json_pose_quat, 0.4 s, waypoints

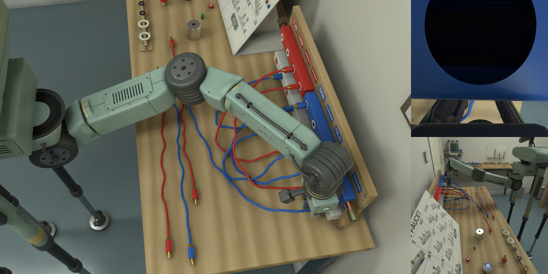R 825 -239 62, 15 1 -99, 1 -100 -1, 13. Base. Camera 516 -519 935, 8 51 -86, 99 -16 0
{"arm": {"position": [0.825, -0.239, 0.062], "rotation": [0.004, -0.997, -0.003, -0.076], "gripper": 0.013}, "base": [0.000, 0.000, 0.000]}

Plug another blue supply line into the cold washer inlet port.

{"arm": {"position": [0.839, -0.240, 0.061], "rotation": [0.003, -0.996, -0.004, -0.088], "gripper": 0.000}}
